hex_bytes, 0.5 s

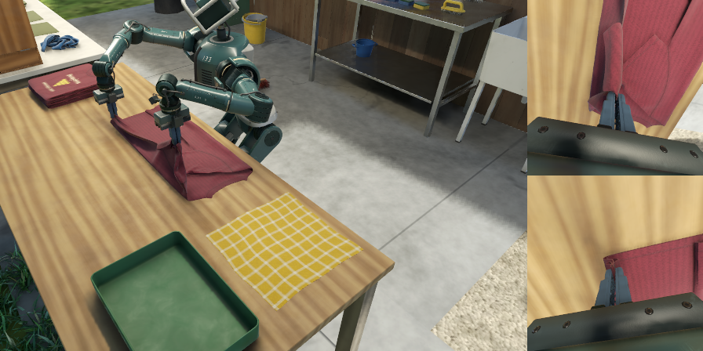R -649 872 1519, -1 100 1, 77 0 64, 4. L -302 770 1160, 0 100 0, 77 0 63, 4. Base. Camera 926, 0 62 78, 100 0 0

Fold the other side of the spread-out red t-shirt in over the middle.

80088F839800800800F23806A66928800800800F2D800800800
